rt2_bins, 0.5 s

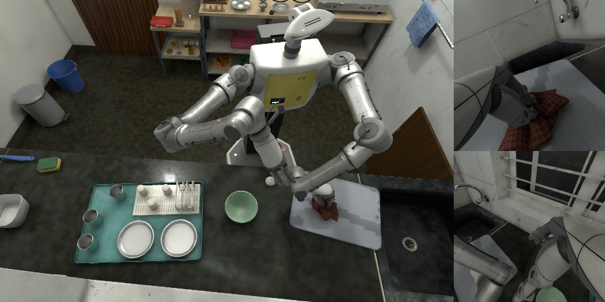R 538 -155 417, -9 47 -88, 100 6 -7, 104, tips 9 -10 133, 25 112 135, 7 113 135, -11 113 131. L 587 107 23, 33 25 -91, -16 -94 -31, 0, tips 17 -42 134, 26 -56 136, 4 -53 136, -11 -51 129. Base. Camera 888 -395 1137, -51 7 -86, 15 99 -1

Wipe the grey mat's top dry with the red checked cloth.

0 128 128 128 128 128 128 0 128 128 128 128 128 128 128 128 128 128 128 128 178 212 128 130 127 141 255 128 128 128 128 128 128 128 128 128 128 128 128 128 128 128
